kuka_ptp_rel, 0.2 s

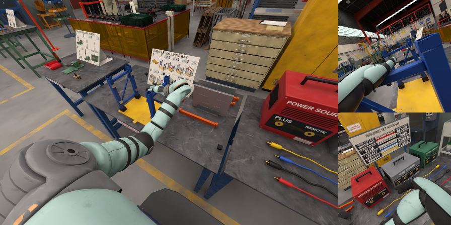R joints 68 137 -44 131 -77 53 -90, 381 -350 1264, 48 66 -57, 59 -73 -34, 81, tips 13 -10 103, 18 89 104, 3 90 105. L joints 39 11 3 83 -2 -138 148, 536 409 948, 26 44 -86, 34 -88 -34, 0, tips 54 -80 67, 19 -66 88, 4 -68 94. Torso joints 277. Base. Head 32 43. Camera 108 42 1404, 55 38 -74, 52 -85 -5

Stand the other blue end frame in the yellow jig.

R: PTP_REL {A1 0.06, A2 0.05, A3 -0.08, A4 0.01, A5 0.06, A6 -0.02, A7 -0.07}
L: PTP_REL {A1 0.40, A2 -0.35, A3 0.27, A4 0.47, A5 -0.19, A6 -0.64, A7 -0.37}
